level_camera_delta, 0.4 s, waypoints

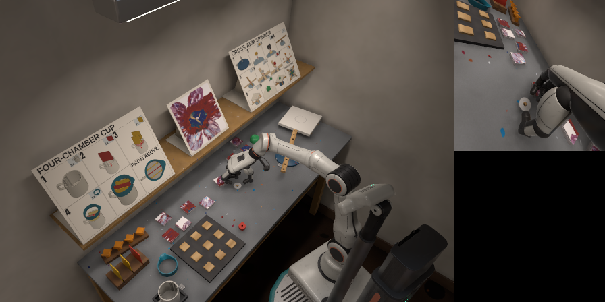R 61 1375 1171, 0 100 0, -100 0 -6, 31, tips 23 30 159, 23 103 159, 9 62 106, -14 57 94, -30 55 85. Base. Camera 2202, 0 70 71, 100 0 0

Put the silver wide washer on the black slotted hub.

R500525502500501500501t500500500i500500500m500500500r500500500l500500500 B500500500
